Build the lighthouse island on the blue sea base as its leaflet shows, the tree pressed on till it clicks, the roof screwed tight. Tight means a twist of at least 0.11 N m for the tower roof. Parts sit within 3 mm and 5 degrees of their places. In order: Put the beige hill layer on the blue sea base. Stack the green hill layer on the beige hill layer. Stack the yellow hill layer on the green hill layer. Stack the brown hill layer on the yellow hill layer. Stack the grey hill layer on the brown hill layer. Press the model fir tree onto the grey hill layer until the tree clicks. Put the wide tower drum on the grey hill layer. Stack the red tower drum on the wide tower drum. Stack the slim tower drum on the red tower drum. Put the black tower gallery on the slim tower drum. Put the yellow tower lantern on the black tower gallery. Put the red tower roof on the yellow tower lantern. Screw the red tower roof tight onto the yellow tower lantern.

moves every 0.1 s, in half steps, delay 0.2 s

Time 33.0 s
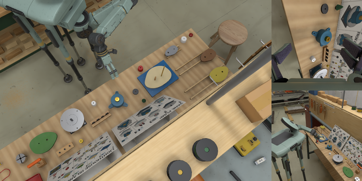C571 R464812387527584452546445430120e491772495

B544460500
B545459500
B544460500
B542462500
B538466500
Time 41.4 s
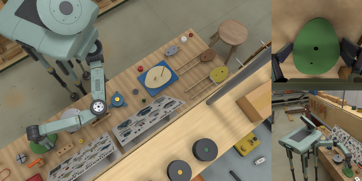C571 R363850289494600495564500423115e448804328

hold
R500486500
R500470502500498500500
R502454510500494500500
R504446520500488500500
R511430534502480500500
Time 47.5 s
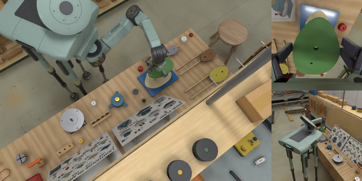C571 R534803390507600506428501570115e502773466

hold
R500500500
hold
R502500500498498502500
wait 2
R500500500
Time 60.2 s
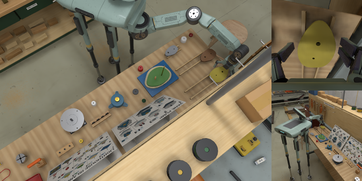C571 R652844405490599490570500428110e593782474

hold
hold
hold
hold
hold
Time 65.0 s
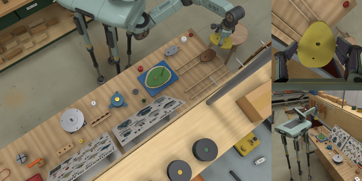C571 R629787435504600504515495599097e580766499

R498498498500500498500 B493488500
B491484500
B488479500
B485475500
B483471500
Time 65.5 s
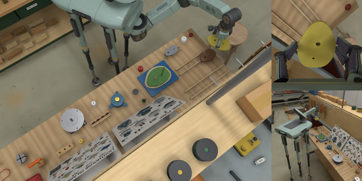C571 R624787431504600504515495599097e576766496

B481467500
B479463501
B477461501
B476459500
B475456500
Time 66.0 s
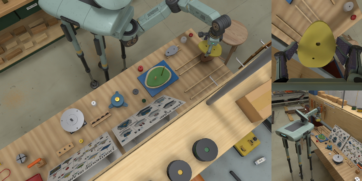C571 R606787419504600504515495599097e557766483

B474455500
B474454500
B474455500
B474455500
B474455500
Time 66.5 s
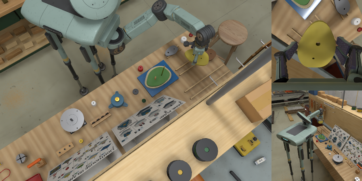C571 R585787404504600504515495599097e536766468

B475457500
B476459501
B477461501
B479464500
B481467500
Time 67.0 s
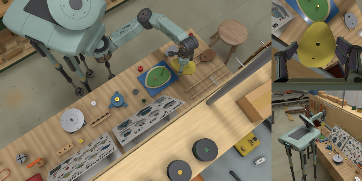C571 R564787390504600504515495599097e515766453

B483471500
B486475500
B488479500
B491484500
B493488500
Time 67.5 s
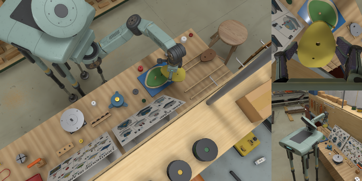C571 R550787380504600504515495599097e501766443

B496493500
hold
hold
hold
hold
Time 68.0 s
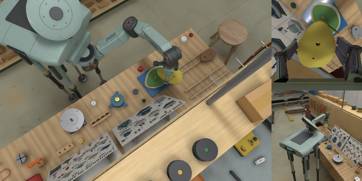C571 R547787377504600504515495599097e498766441

hold
R490506512500490498500
R480514524500478496500
R473512536498458494500
R469508541498440492500
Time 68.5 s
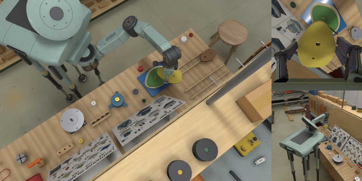C571 R545788380505600505508495600097e496766445

R471504537498430492500
R475504530500424492500
R480512526500424492500
R484524520500432492500
R490532512498450494500e488504518
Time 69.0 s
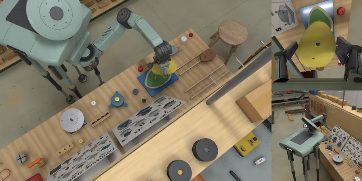C571 R539790388509599508454497589097e489763454

R494532506498468496500e506522516
R498520502500486498500e510522510
hold
hold
hold
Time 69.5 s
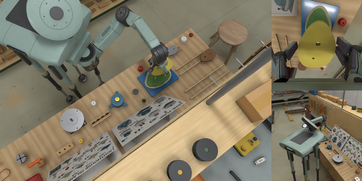C571 R537797390510599511428500570097e487764458

R500506502
R500512502
R500514502
R500514500
R500514500
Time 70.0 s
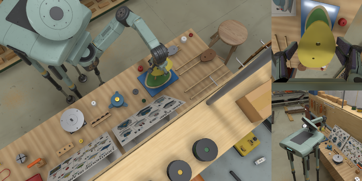C571 R537798390510599511428500570097e487765458

R500512500
R500510500
R500510500
hold
hold
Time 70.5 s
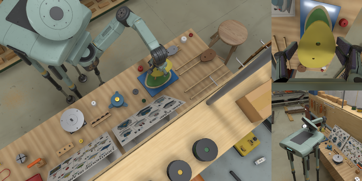C571 R537801390510599511428500570097e487766459

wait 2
R500502498
R500502498498500502500
R500502498496500502500
R502500500496500504500
R500498500496500504500
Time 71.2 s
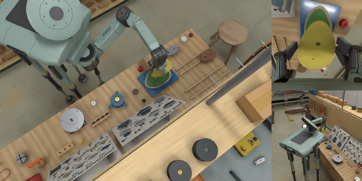C571 R537802390510599510428500570097e488767459

R500498500
hold
hold
R500508500
R500518500498500502500
R500536500
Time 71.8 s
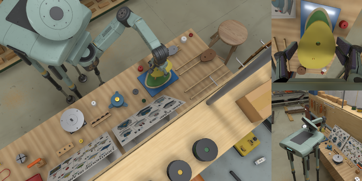C571 R537802390508599508428500570097e488768460

R500550500
R500564500
R500570500
R500568500
R500558500
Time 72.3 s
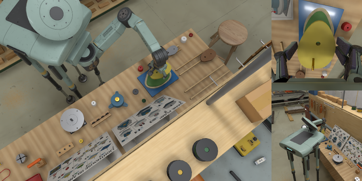C571 R537812390507600507428500570097e489773462

R500544500
R500532500
R500520500
R500514500
hold
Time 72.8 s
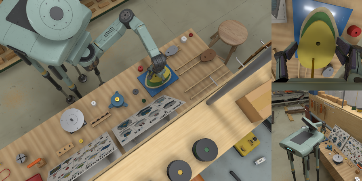C571 R537826390507600507428500570097e490779465

hold
hold
R500510500
R498520500
R498534500502500498500
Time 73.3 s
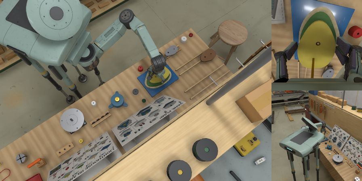C571 R537828390507600507428500570097e491780465

R500536500
R500530500500500500500
R500518500
R500508500
hold
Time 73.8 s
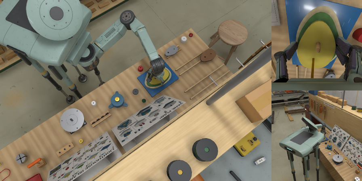C571 R537836390507599508428500570097e491783466

hold
R500502500500500500514
R500502500500500500511
hold
hold
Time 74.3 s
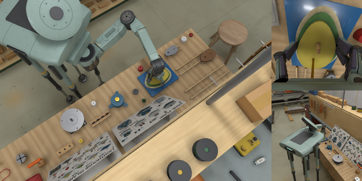C571 R537837390507599508428499570101e491783466

hold
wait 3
R500486500
R498470500500500500484
R496452494
R492440484500504498500
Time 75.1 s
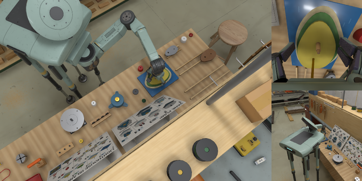C571 R537836390507599508428500570108e491783466

R485428468500514498500
R481420456500522500500
R479420452502520500500
R481424456
R485444466500504500500
